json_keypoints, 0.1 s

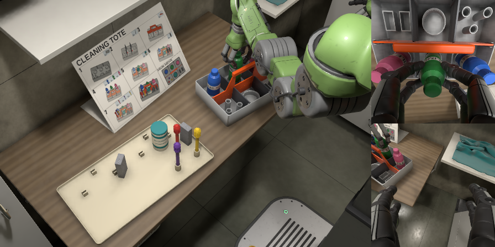R 326 -489 259, 73 16 -67, 36 -92 18, 126, tips 18 -74 147, 18 74 147, -18 74 147, -18 -74 147. L 537 -146 133, 0 0 -100, 21 98 0, 27, tips 19 21 146, 18 -22 146, -18 -23 146, -18 22 146. Base. Camera -79 778 1204, 41 -43 -80, -73 -68 -1
{"right": {"points": [239.1, -507.8, 339.5, 300.0, -422.3, 246.2, 352.7, -556.0, 272.4], "thumb": [18.4, -73.8, 146.7], "index": [18.4, 73.7, 146.7], "middle": [-18.4, 73.7, 146.7], "ring": [-18.4, -73.7, 146.7]}, "left": {"points": [537.4, -145.6, 253.2, 542.4, -122.6, 133.2, 532.4, -168.5, 133.2], "thumb": [18.5, 20.5, 146.4], "index": [18.4, -22.5, 146.0], "middle": [-18.4, -23.2, 146.4], "ring": [-18.4, 21.9, 146.3]}, "base": [0.0, 0.0, 0.000]}

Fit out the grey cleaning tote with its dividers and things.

{"right": {"points": [239.1, -507.6, 339.6, 300.0, -422.2, 246.1, 352.7, -555.9, 272.6], "index": [18.4, 73.6, 146.7], "middle": [-18.4, 73.6, 146.7]}, "left": {"points": [538.8, -145.4, 253.2, 542.1, -129.5, 133.2, 535.3, -161.2, 133.2], "thumb": [18.3, 4.1, 140.3], "index": [18.4, 0.8, 136.7], "middle": [-18.4, 1.7, 136.4], "ring": [-18.4, -2.1, 136.8]}, "base": [0.1, -0.1, 0.000]}
